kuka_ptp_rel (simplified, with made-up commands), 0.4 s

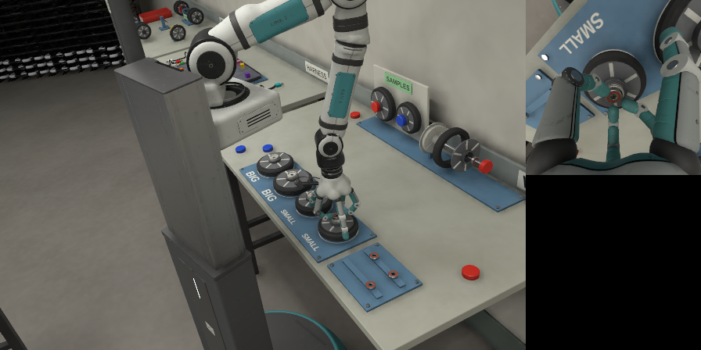R joints 37 65 132 0 -17 -24, 265 -156 65, 0 0 -100, 97 -23 0, 27, tips 0 -22 132, 94 -30 143, 12 17 132, -12 17 133, -95 -30 143. Torso joints 932. Base. Camera -506 -1010 957, 46 72 -53, 77 -61 -17

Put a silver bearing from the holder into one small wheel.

PTP_REL {A1 -0.06, A2 -0.16, A3 0.08, A4 0.01, A5 0.09, A6 0.05}
GRIP(25.1)
SET_thumb({thumb_x 0.0, thumb_y 2.1, thumb_z 0.0})
SET_index({index_x 16.1, index_y -5.8, index_z -12.0})
SET_middle({middle_x -0.9, middle_y -0.4, middle_z -0.1})
SET_ring({ring_x 1.2, ring_y -1.1, ring_z 0.1})
SET_little({little_x -16.0, little_y -5.1, little_z -11.5})
